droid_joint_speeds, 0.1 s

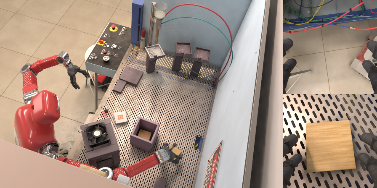R joints 134 50 -120 56 -58 56 -112, 795 -468 36, 56 21 -80, 34 -94 0, 97, tips 19 -57 147, 18 56 147, -18 57 147, -18 -57 147. L joints 19 70 25 127 -78 86 -110, 469 340 -6, 35 -50 -79, -82 -57 0, 115, tips 18 65 147, 18 -65 147, -18 -65 147, -18 65 146. Torso joints 160. Camera 236 -958 1699, 29 49 -82, 90 -44 5

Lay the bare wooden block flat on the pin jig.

[-0.10, 0.04, 0.12, -0.01, 0.08, -0.14, -0.17, 0.24, 0.000, 0.016, 0.000, 0.000, 0.000, 0.000, 0.000, -0.012, 0.001, 0.000, 0.000, 0.000, 0.00, 0.00, 0.00, 0.00, 0.00, 0.00, 0.00, 0.09, 0.000, 0.000, 0.000, 0.000, 0.000, 0.000, 0.000, 0.000, 0.000, 0.000, 0.000, 0.000, 0.000]
